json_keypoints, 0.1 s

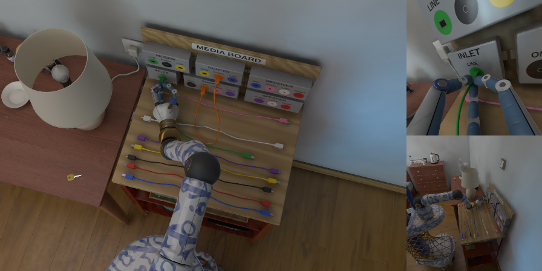R 755 129 836, 95 29 -8, 12 -63 -77, 6, tips 0 -12 146, 7 4 145, -11 5 146. Base. Camera 92 -105 2248, 33 4 -94, 12 -99 0
{"arm": {"points": [640.6, 94.5, 846.1, 753.6, 136.9, 846.0, 756.8, 120.6, 826.1], "thumb": [0.0, -12.4, 145.7], "index": [7.0, 4.4, 144.6], "middle": [-11.2, 4.5, 145.8]}, "base": [0.0, 0.0, 0.000]}

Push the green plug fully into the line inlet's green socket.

{"arm": {"points": [638.3, 95.9, 845.7, 751.6, 137.7, 846.4, 754.8, 120.2, 825.2], "thumb": [0.0, -13.9, 145.8], "index": [8.6, 4.9, 144.7], "middle": [-12.3, 5.1, 145.8]}, "base": [0.4, 0.0, 0.000]}
